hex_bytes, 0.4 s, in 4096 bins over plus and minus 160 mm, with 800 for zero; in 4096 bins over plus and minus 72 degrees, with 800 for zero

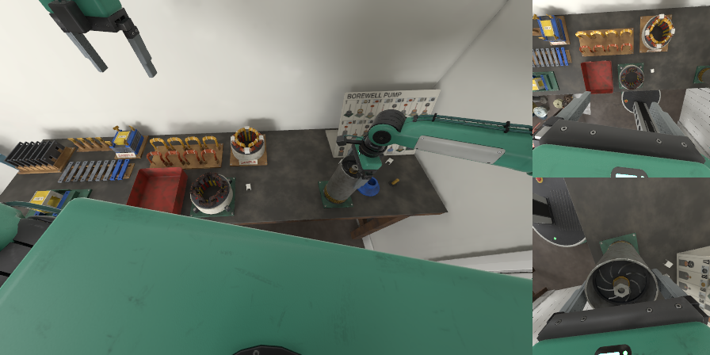R 311 540 340, 0 100 0, 0 0 100, 109. L -307 212 400, 0 100 0, 98 0 -18, 110. Base. Camera 737, 0 86 50, 100 0 0

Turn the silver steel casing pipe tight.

7FB7FA8077FC80066F0007FF7FA802800800800000800800800
